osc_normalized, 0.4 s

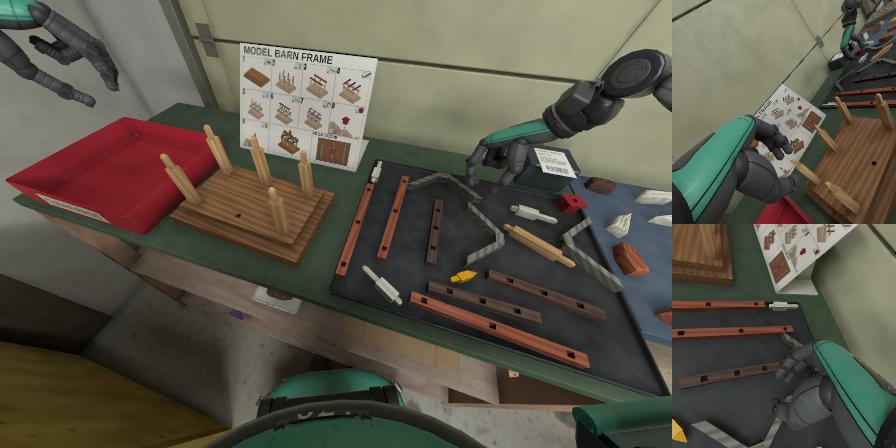R 463 -345 133, -26 7 -96, 88 44 -20, 27, tips 15 26 124, 24 68 126, 6 68 125, -10 40 66, -21 39 59. L 534 319 301, 17 -30 -94, -48 81 -34, 27, tips 15 -26 125, 24 -68 125, 6 -68 126, -10 -40 66, -21 -39 60. Base. Camera 138 -7 442, 62 -6 -78, -8 -100 1

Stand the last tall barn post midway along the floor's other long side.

[-0.163, -0.299, -0.111, 0.024, -0.111, -0.674, 0.44, 0.000, 0.000, 0.000, 0.000, 0.000, 0.000, 0.000, 0.000, 0.000, 0.000, 0.000, 0.000, 0.000, 0.000, 0.000, 0.000, 0.000, 0.000, 0.000, 0.000, 0.000, 0.44, 0.000, 0.000, 0.000, 0.000, 0.000, 0.000, 0.000, 0.000, 0.000, 0.000, 0.000, 0.000, 0.000, 0.000, 0.000, 0.000, 0.000, 0.000]
